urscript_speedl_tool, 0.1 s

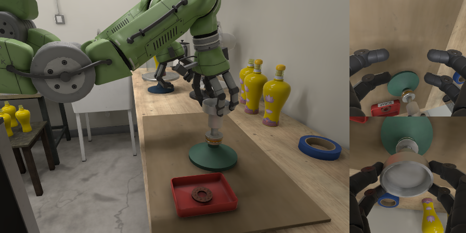R 109 198 551, 23 97 11, -45 0 89, 59, tips 18 -39 146, 18 36 146, -18 37 146, -18 -40 146. L 16 200 756, 31 95 3, 92 -30 24, 47, tips 19 32 131, 18 -31 130, -18 -31 131, -18 32 131. Base. Camera 1274, 0 39 92, 100 0 0

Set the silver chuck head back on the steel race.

speedl(in_tool([0.022, 0.000, 0.074, 0.00, 0.00, 0.00]), a=5) # right
rq_move(165) # right
set_thumb([0.000, 0.000, 0.000]) # right
set_index([0.000, 0.000, 0.000]) # right
set_middle([0.000, 0.000, 0.000]) # right
set_ring([0.000, 0.000, 0.000]) # right
speedl(in_tool([0.000, 0.000, 0.000, 0.00, 0.00, 0.00]), a=5) # left
rq_move(160) # left
set_thumb([0.000, 0.000, 0.000]) # left
set_index([0.000, 0.000, 0.000]) # left
set_middle([0.000, 0.000, 0.000]) # left
set_ring([0.000, 0.000, 0.000]) # left
set_base([0.000, 0.000, 0.00])
